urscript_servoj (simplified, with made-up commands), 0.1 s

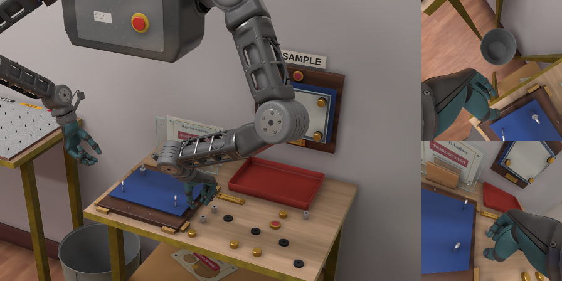R joints -29 38 -71 106 -54 -79 121, 41 -155 61, 0 1 -100, 90 -44 0, 26, tips 15 26 125, 23 67 126, 6 67 126, -10 40 66. L joints -58 40 -5 115 49 -45 95, 90 240 94, -1 -86 -50, 1 -50 86, 30, tips 15 -24 125, 24 -69 125, 6 -70 126, -10 -40 66. Torso joints 611. Base. Camera -1231 -764 1025, 80 36 -47, 42 -91 1
right: servoj([-0.5066, 0.6590, -1.2445, 1.8476, -0.9432, -1.3843, 2.1178])
right: rq_move(185)
right: set_thumb([0.015, 0.026, 0.125])
right: set_index([0.023, 0.067, 0.126])
right: set_middle([0.006, 0.067, 0.126])
right: set_ring([-0.010, 0.040, 0.066])
left: servoj([-1.0206, 0.6922, -0.0885, 1.9998, 0.8587, -0.7919, 1.6539])
left: rq_move(174)
left: set_thumb([0.015, -0.024, 0.125])
left: set_index([0.024, -0.069, 0.125])
left: set_middle([0.006, -0.070, 0.126])
left: set_ring([-0.010, -0.040, 0.066])
set_torso([0.611])
set_base([0.000, 0.000, 0.0000])

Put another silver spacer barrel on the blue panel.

right: servoj([-0.5273, 0.6628, -1.2197, 1.7975, -0.9378, -1.3753, 2.2014])
right: set_ring([-0.010, 0.040, 0.065])
left: servoj([-1.0210, 0.6927, -0.0874, 2.0004, 0.8592, -0.7922, 1.6542])
left: rq_move(175)
left: set_index([0.024, -0.069, 0.126])
left: set_middle([0.006, -0.070, 0.125])
